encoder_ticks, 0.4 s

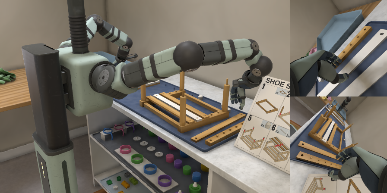R joints 148 59 21 70 56 -63 -136, 465 -451 177, 0 1 -100, 44 90 1, 41, tips 12 12 105, 18 66 106, 3 66 105, -11 67 102. L joints 124 29 14 81 62 -7 40, 520 482 55, 5 1 -100, -1 -100 -1, 37, tips 12 -14 104, 18 -64 105, 3 -64 105, -11 -65 102. Torso joints 676. Base. Camera -428 -1072 634, 55 75 -38, 80 -60 -2
3727,2715,2285,2844,2682,1337,498,41,12,12,105,18,66,106,3,66,105,-11,67,102,3457,2382,2213,2970,2751,1965,2504,37,12,-14,104,18,-64,105,3,-64,105,-11,-65,102,676,0,0,2048

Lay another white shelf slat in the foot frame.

3727,2716,2285,2844,2682,1337,497,41,12,12,105,18,67,106,3,66,105,-11,67,102,3396,2383,2215,2957,2726,1994,2536,20,12,-24,104,18,-54,105,3,-55,105,-11,-56,102,676,0,0,2048
